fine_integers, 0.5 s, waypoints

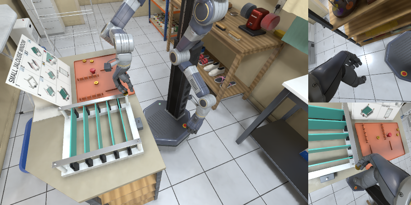R 430 88 1009, -16 43 -89, 30 -83 -46, 36, tips 15 25 125, 25 78 127, 6 73 127, -10 40 66, -21 39 60. L 151 350 706, -42 0 -91, -91 0 42, 38, tips 15 -20 124, 21 -73 125, 4 -74 125, -12 -74 122, -28 -76 110. Base. Camera 693 568 1547, -43 -48 -77, -75 66 1
43023,8768,100875,-26237,-4656,1199,3575,1514,2482,12458,2506,7778,12691,605,7336,12740,-996,4039,6589,-2113,3887,5957,15054,34959,70558,19780,-19786,-4365,3805,1522,-2039,12415,2101,-7321,12513,412,-7365,12512,-1242,-7401,12168,-2772,-7604,10950,0,0,0

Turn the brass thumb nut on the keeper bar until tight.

42151,7306,100755,-20172,-18685,4712,3048,1521,2485,12460,2385,7055,12629,657,6900,12549,-1000,4045,6586,-2085,3881,5961,15039,34914,70561,19790,-19788,-4374,3851,1533,-2007,12420,2095,-7369,12586,413,-7360,12515,-1244,-7385,12165,-2758,-7647,10964,-6,3,-3
